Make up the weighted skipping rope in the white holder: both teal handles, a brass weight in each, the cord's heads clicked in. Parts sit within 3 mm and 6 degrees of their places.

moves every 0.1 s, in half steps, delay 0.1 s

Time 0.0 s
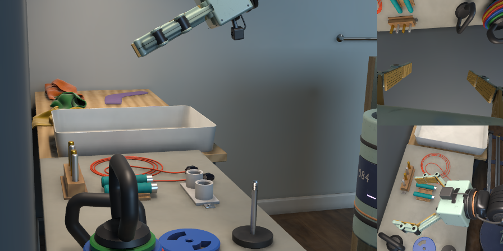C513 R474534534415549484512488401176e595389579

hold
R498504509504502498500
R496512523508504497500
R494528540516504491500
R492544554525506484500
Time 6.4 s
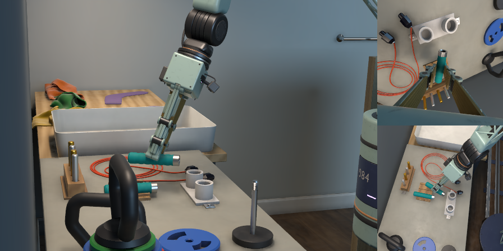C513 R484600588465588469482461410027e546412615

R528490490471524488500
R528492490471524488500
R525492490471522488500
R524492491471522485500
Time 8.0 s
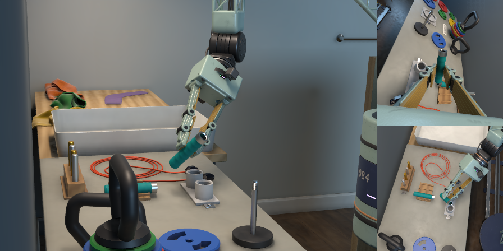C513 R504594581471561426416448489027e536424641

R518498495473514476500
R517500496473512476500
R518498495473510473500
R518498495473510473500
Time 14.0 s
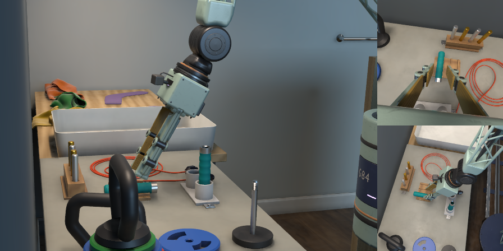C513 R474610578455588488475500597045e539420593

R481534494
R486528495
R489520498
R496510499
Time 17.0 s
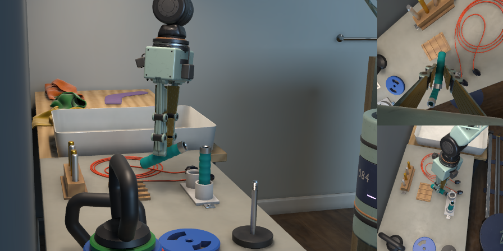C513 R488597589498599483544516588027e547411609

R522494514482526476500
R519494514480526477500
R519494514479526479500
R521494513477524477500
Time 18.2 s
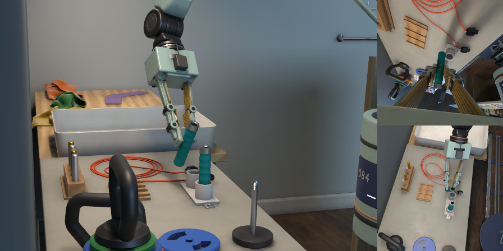C513 R501593597519573435590513541027e534426642

R518500510473522479500
R515502510475522480500
R513502509476518482500
R512504508481514486500
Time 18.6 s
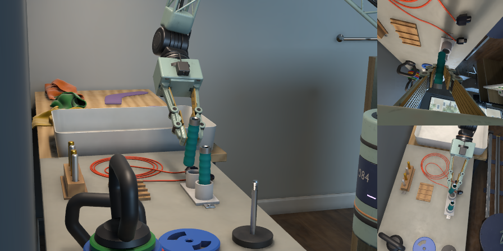C513 R504593600517557420597505524027e529436655

R507506504487510488500
R506508502491506492500
R501506501496504496500
hold
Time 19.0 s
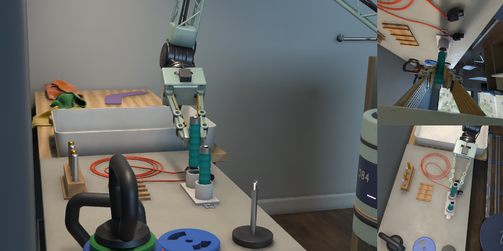C513 R506594601515548414599499517027e527442661

hold
R501512499500500500500
R501524496497500500500
R500530497
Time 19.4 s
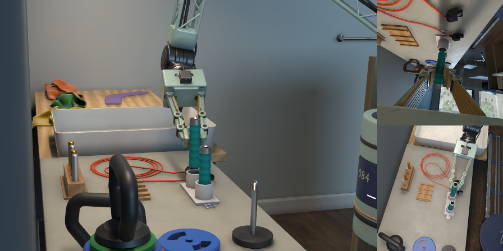C513 R506596600515548413599499516027e525444662

R500530500
R501532501
R501536499
R501530499
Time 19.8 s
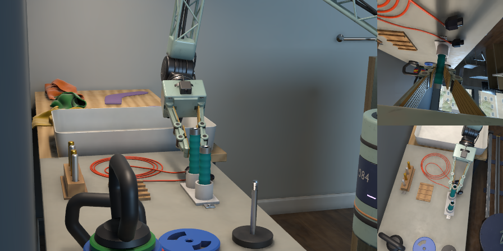C513 R506603600515546412599499516027e521451664

R500522500500500500515
R500510500
hold
hold
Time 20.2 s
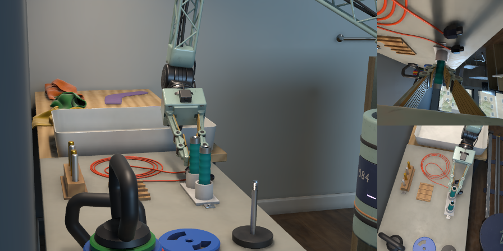C513 R506607600515546412599499516031e519454664

hold
hold
hold
hold
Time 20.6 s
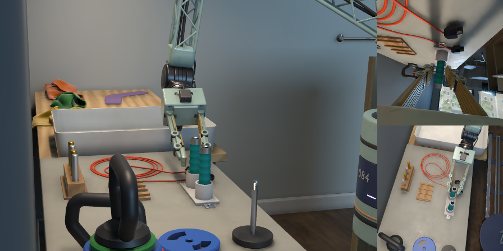C513 R506607600515546412599499516042e519453664

R498492517
R492482533501500501500
R470474537506498511500
R446472527510496522500
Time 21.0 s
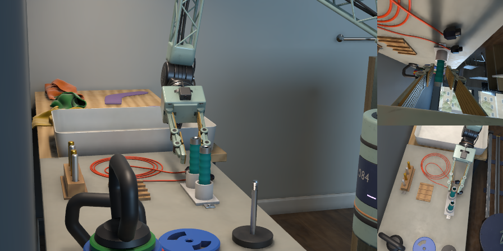C513 R505605605514547413599501516042e523450666

R440474516514492529500
R444478512515490532500
R447482506516490533500
R451484504516490533500
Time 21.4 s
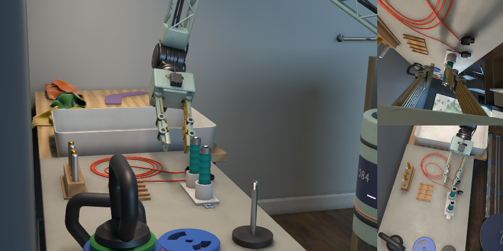C513 R492599608509558419595520524042e527440660

R453484501516488533500
R454486504516488533500
R455486503517488532500
R456486501517488532486
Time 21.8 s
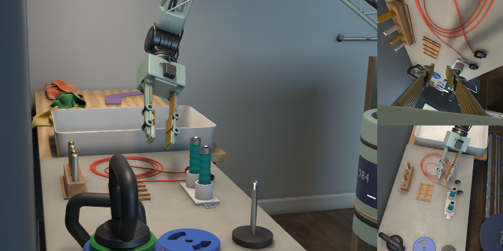C513 R482596609501568427585538536042e532432653

R456488501516486530500
R455488503517486529500
R456488501519486530500
R457490500519484530500
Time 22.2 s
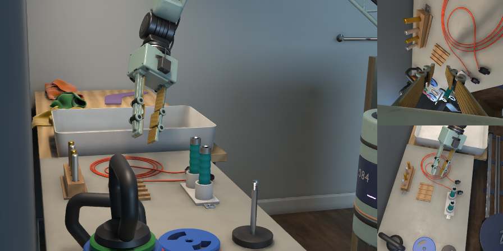C513 R472593610493576435570550551029e535426647

R459490501520484529500
R457490500520484529500
R459488498521482527500
R460490500520482526500
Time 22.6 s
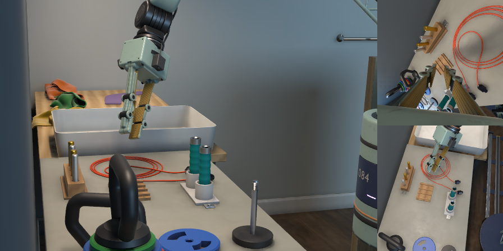C513 R463591610485582445551554567028e538422640

R459492498520482526500
R457492500523482526500
R459492498523482526500
R459492498521482524500
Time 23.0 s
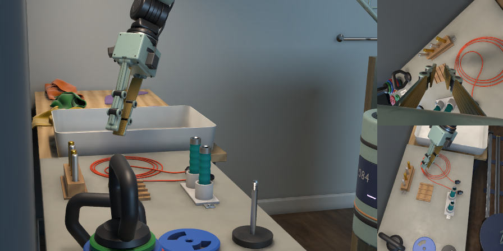C513 R454589610477586455530550581028e540419634

R457492500523482523500
R457492497524480521500
R459492495524480521500
R459494498524480521500
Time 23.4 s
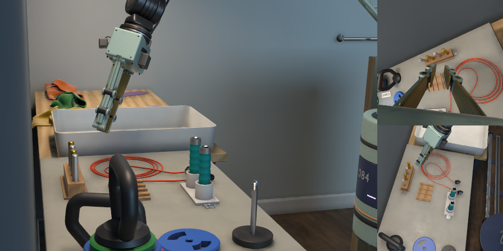C513 R444588609469589465509539592028e540418628

R460496497525480520500
R459498498527480518500
R459500495527482518500
R460500497527482518500
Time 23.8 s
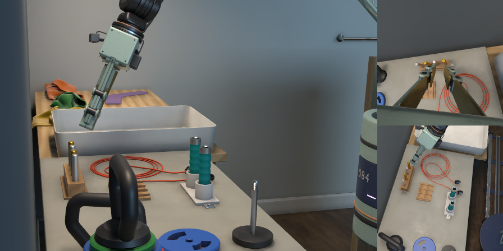C513 R435587609462589476489521597028e539418622

R464502495524482516500
R469506499519486512500
R477512499515490508500
R484512497510494504500
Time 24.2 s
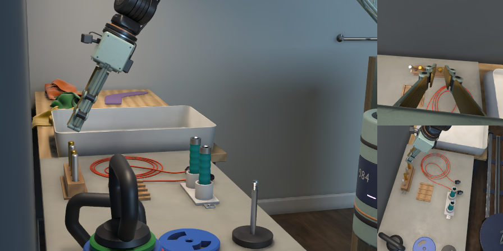C513 R428588609456588485475504597028e537420618

hold
R497502500501500501500
hold
hold
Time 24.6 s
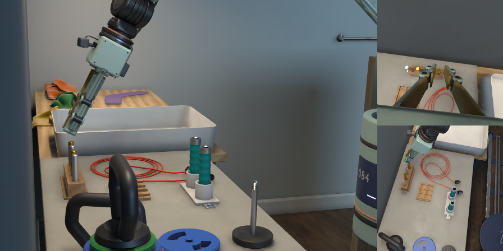C513 R427590608455588487473500596028e536421617

R499510499
R499520499
R496532499
R497534500
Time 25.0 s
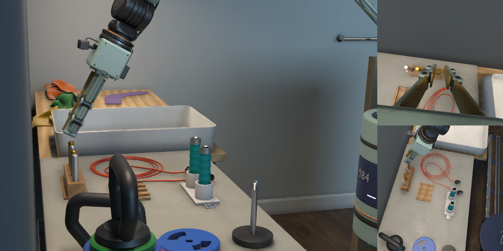C513 R426593608455588487473500596028e534423617

R497526500501498501500
R499518499
hold
R500504500
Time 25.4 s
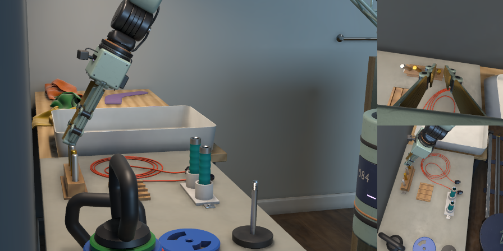C513 R426598608455588487473500596028e531426617

hold
R500500500500500500472
hold
hold
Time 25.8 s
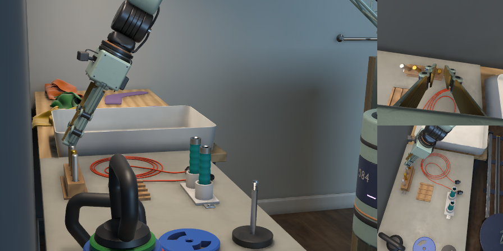C513 R426598608455588487473500596028e531426617

hold
hold
hold
hold
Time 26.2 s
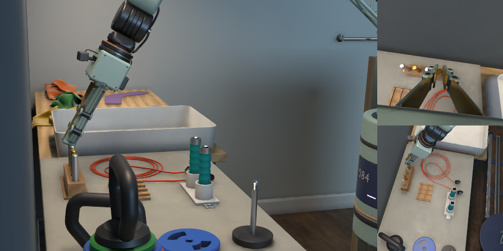C513 R426598608454588487473500596014e531426617

hold
R500488500
R500474500
R501456501
R500442500
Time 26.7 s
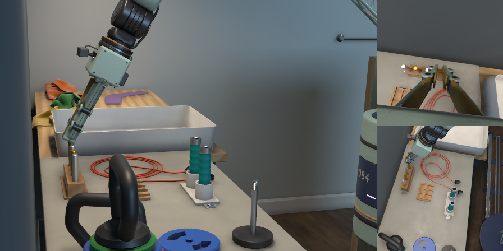C513 R426593608454588487473499596014e534423617

R510428498500498500500
R520420496500496503500
R546426493500490503500
R574436488501482501500
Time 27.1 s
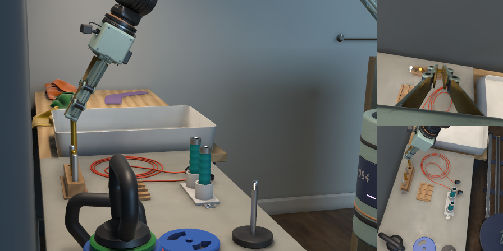C513 R431577607454587486469499595014e546412617

R594446484501478499500
R602458484501476496500
R604468485501474493500
R605472484500474494500
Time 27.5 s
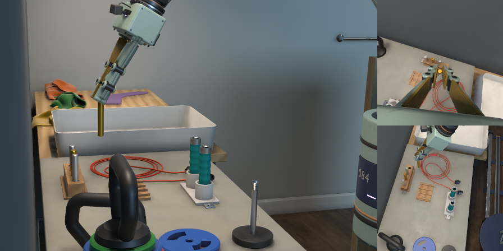C513 R452567604456588480453497588014e563400618

R608474484500474494500
R607478482500474497500
R608482481498474496500
R609484482498474496500
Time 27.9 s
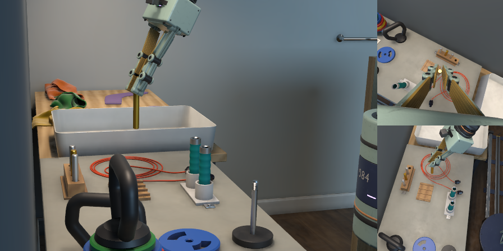C513 R475561600461588473438496579014e578391619

R611488483498474496500
R608492484498476496500
R594500484498478496500
R580506485497482495500
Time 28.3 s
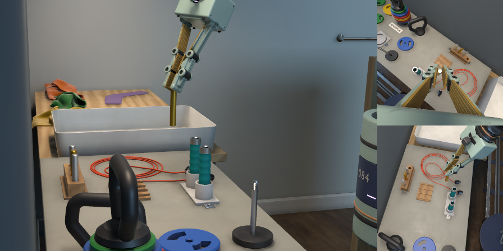C513 R498559597466588467426496567014e592386619

R556514491497488495500
R534516495497492495500
R515512498
hold
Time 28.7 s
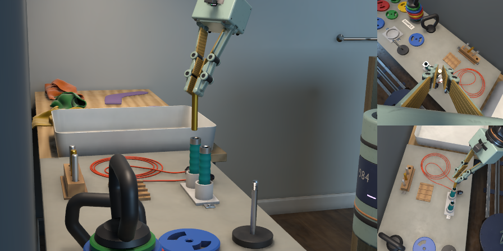C513 R507561595470588463422500563014e593385620

hold
R499500499
R499502499
R501508499
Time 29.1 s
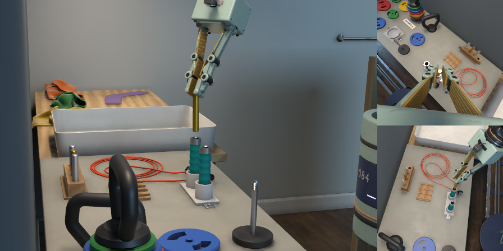C513 R507562595471588463422500562014e592386620

R501516499501500501500
R501522499
R501526501
R501534501
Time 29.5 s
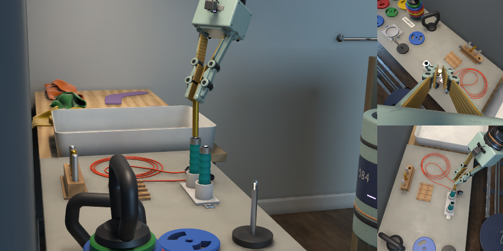C513 R507566595470588464422499562014e588387620

R501542501
R500556500
R500562500
R500558500
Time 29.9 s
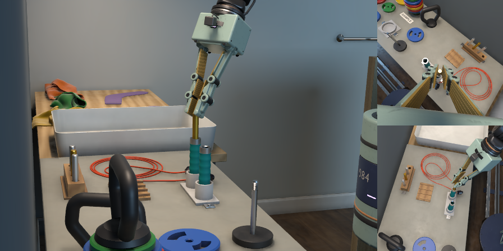C513 R507578595470588463422499562014e575393621

R501546501
R501532501
R500522500501502501511
R503512500
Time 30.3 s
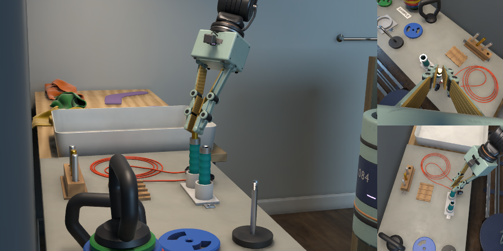C513 R507586595469588464422499563015e566398622

hold
hold
hold
hold
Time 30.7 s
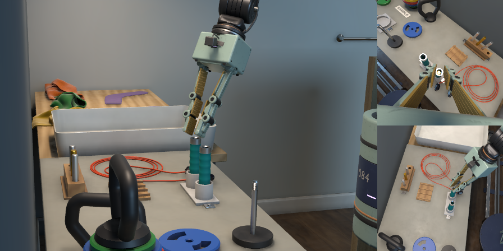C513 R507586595469588464422498563026e566398622

R491486498
R479470497500498503500
R454460494502500507500
R430460491501504508500
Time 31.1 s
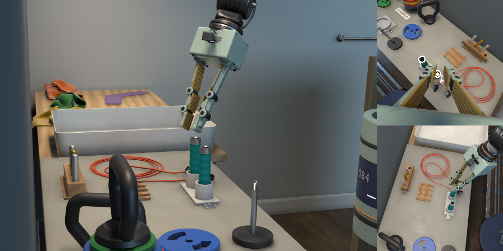C513 R502581594467587465422496563026e570396621

R411464488499508507500
R402470490500514506503
R397482489501520501500
R396490488499524499500
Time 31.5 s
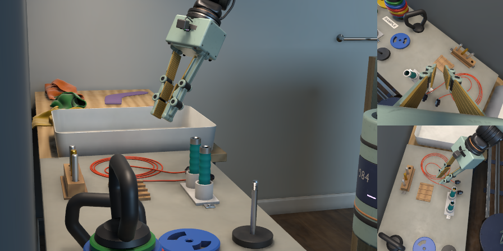C513 R482575592463587468429495570029e568397617

R395498489499528499500
R396508491499530499500
R402514490499532499500
R405518493499532499500
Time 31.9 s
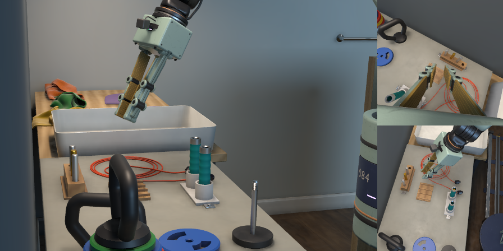C513 R460577590460588476445498583029e558403612

R410522490500532500500
R412526491499532501500
R417528491499530504500
R426530493499524504500
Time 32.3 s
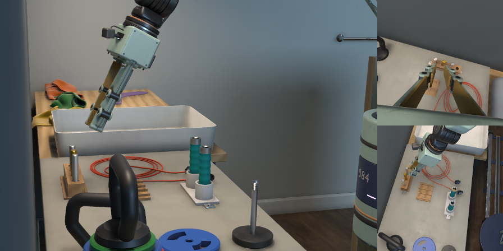C513 R442584589457589484465500594029e546412607

R440528492500516503500
R457518494500510503500
R473508495
hold
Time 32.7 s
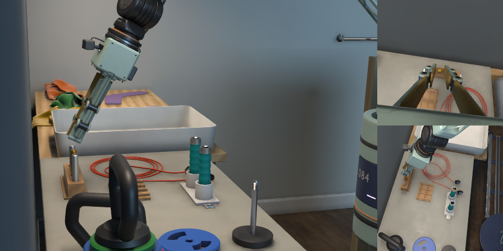C513 R433589587455589487472500596029e539418604

hold
hold
hold
hold
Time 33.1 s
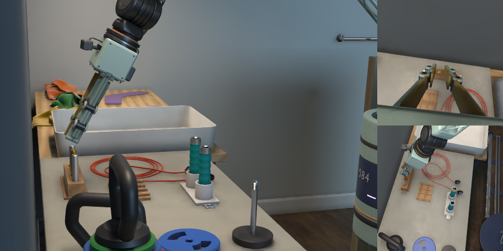C513 R432589587455588487473500596029e539418604

R500502500
R499506501
R499510501
R497514500
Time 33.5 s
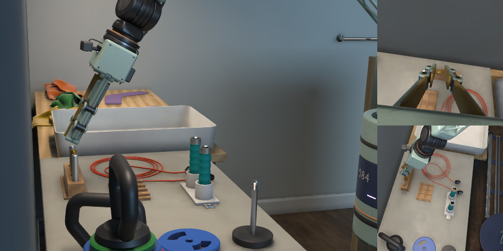C513 R432590588455588488473500596029e538419604

R497522500
R496528499
R497526500
R499520499
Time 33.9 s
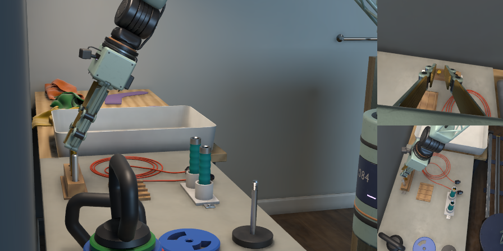C513 R432596587455589488473500596029e535423604

R500514500
R499510499
hold
hold
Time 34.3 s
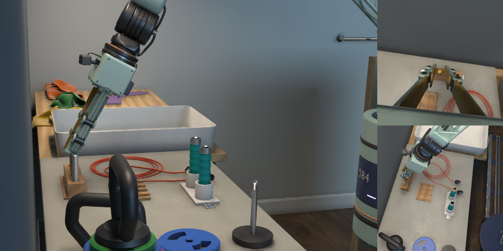C513 R431598587455588487473500596029e533424604

hold
R500500500499502501471
hold
R501500501500500500500
